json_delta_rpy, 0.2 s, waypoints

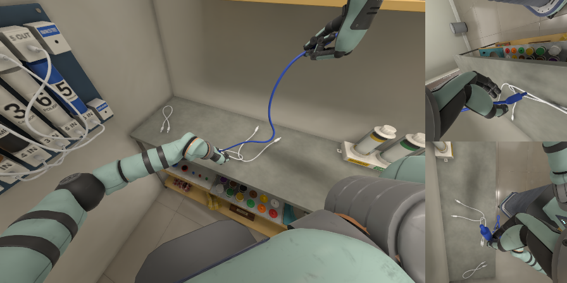R 326 -332 1395, 83 -2 -56, -56 5 -83, 0, tips 13 34 105, 14 45 106, 6 38 52. L 410 -191 990, 66 -49 -56, 74 53 42, 25, tips 12 -20 104, 18 -58 105, 3 -59 106. Base. Head -20 48. Camera 80 -29 1491, 61 -23 -76, -34 -94 1

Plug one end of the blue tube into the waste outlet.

{"right": {"position": {"x": 0.0, "y": 0.0, "z": 0.1}, "rotation": {"roll": 0.1, "pitch": -0.1, "yaw": 0.0}, "thumb": {"thumb_x": 1.3, "thumb_y": 15.4, "thumb_z": -6.0}, "index": {"index_x": 3.2, "index_y": -17.2, "index_z": -7.0}, "middle": {"middle_x": -0.1, "middle_y": 0.0, "middle_z": 0.3}}, "left": {"position": {"x": 1.9, "y": -1.4, "z": -1.8}, "rotation": {"roll": 0.3, "pitch": -0.1, "yaw": 0.3}, "thumb": {"thumb_x": 0.2, "thumb_y": -0.2, "thumb_z": 0.0}, "index": {"index_x": 0.8, "index_y": -0.2, "index_z": 0.9}}, "base": {"forward": 0.1, "left": 0.1, "turn_left": 0.0}}
